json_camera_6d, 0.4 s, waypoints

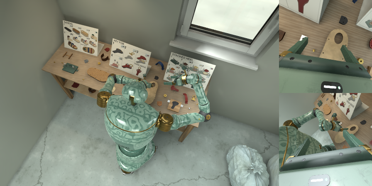R 227 -99 1404, -79 -1 61, 55 -44 71, 110. L 64 -85 1758, 14 -8 99, 97 21 -12, 110. Base. Camera 1589, -1 -48 -88
{"right": {"position": [0.227, -0.099, 1.404], "rotation": [-0.264, -0.898, -0.353, 0.552, -0.440, 0.709], "gripper": 0.110}, "left": {"position": [0.064, -0.085, 1.758], "rotation": [0.199, -0.974, -0.110, 0.970, 0.212, -0.118], "gripper": 0.110}, "base": [0.000, 0.000, 0.000]}

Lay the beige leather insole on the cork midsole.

{"right": {"position": [0.227, -0.098, 1.404], "rotation": [-0.264, -0.899, -0.349, 0.554, -0.437, 0.709], "gripper": 0.110}, "left": {"position": [0.117, -0.063, 1.755], "rotation": [0.295, -0.947, -0.128, 0.931, 0.315, -0.184], "gripper": 0.110}, "base": [0.000, 0.000, 0.000]}
